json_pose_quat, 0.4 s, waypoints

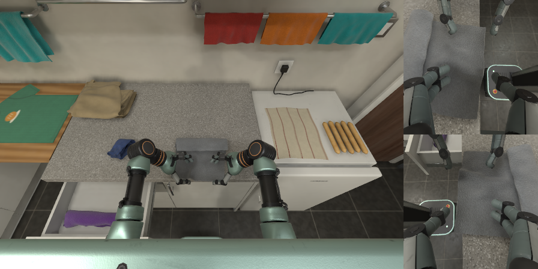R 418 -57 192, 3 62 -79, 100 -1 4, 76, tips 0 -48 145, 12 46 147, -12 46 147. L 420 57 193, 2 -62 -79, -100 1 -4, 76, tips 0 47 146, 12 -46 147, -12 -46 146. Base. Head 0 56. Camera 124 0 911, 56 0 -83, 0 -100 0
{"right": {"position": [0.418, -0.057, 0.192], "rotation": [0.218, -0.666, -0.671, -0.243], "gripper": 0.076, "thumb": [0.000, -0.048, 0.145], "index": [0.012, 0.046, 0.147], "middle": [-0.012, 0.046, 0.147]}, "left": {"position": [0.420, 0.057, 0.193], "rotation": [0.218, 0.660, -0.677, 0.242], "gripper": 0.076, "thumb": [0.000, 0.047, 0.146], "index": [0.012, -0.046, 0.147], "middle": [-0.012, -0.046, 0.146]}, "base": [0.000, 0.000, 0.000], "head": [0.000, 0.980]}

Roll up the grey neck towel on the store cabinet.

{"right": {"position": [0.451, -0.064, 0.220], "rotation": [0.201, -0.667, -0.676, -0.239], "thumb": [0.000, -0.047, 0.145], "index": [0.012, 0.046, 0.146], "middle": [-0.012, 0.046, 0.146]}, "left": {"position": [0.453, 0.064, 0.220], "rotation": [0.203, 0.661, -0.682, 0.238], "gripper": 0.077, "thumb": [0.000, 0.048, 0.146], "index": [0.012, -0.047, 0.146]}}
